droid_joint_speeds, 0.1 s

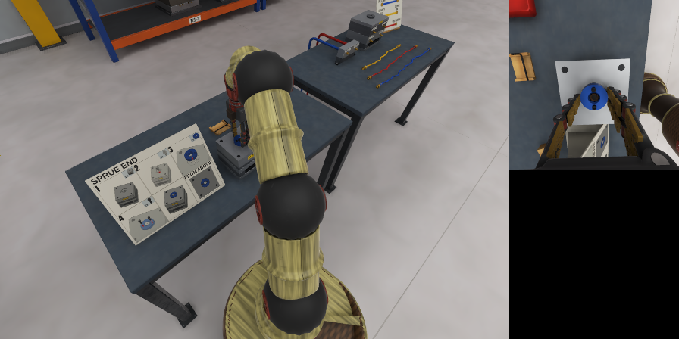R joints 36 28 25 72 0 54 -120, 577 -400 165, 0 0 -100, -99 10 0, 56. Torso joints 245. Camera 29 129 910, 41 -46 -79, -75 -66 0

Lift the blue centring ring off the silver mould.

[0.01, -0.03, -0.07, -0.03, 0.00, 0.14, -0.01, 0.63, 0.000]
